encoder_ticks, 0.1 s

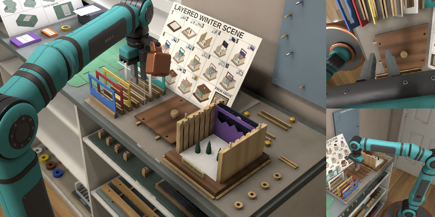R joints -40 -9 101 -1 88 113, 450 321 177, 0 -1 -100, 96 28 0, 22. Base. Camera 61 -754 875, 33 74 -58, 91 -40 -1
1594,1948,3193,2041,3052,3339,22,0,0,2048

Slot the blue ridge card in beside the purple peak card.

1507,1956,3195,2047,3043,3425,22,0,0,2048
